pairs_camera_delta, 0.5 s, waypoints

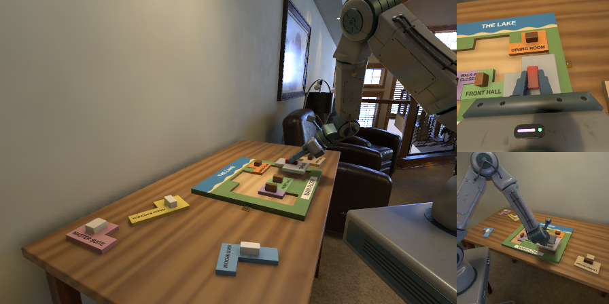R 246 27 922, -67 53 51, 46 -24 85, 21. Camera 347, 1 -96 -27

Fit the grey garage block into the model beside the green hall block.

position x=+2 y=+15 z=-3 rotation rx=-0.1 ry=-0.2 rz=-0.1 grip=-20
